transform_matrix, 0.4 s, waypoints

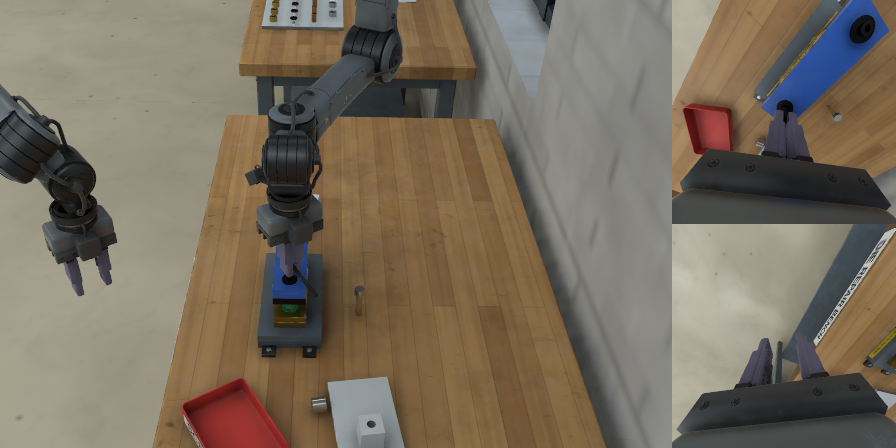R 360 -280 143, 0 0 -100, -45 89 0, 36. L 381 44 159, 0 0 -100, -37 93 0, 5. Base. Camera 1294 -39 963, -78 13 -62, 15 99 2
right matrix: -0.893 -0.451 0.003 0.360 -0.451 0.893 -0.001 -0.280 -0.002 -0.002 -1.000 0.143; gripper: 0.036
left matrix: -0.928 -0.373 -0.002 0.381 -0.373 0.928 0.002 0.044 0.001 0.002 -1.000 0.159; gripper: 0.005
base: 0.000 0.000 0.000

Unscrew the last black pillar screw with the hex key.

left matrix: -0.606 -0.795 -0.003 0.380 -0.795 0.606 0.001 0.047 0.001 0.003 -1.000 0.158; gripper: 0.000
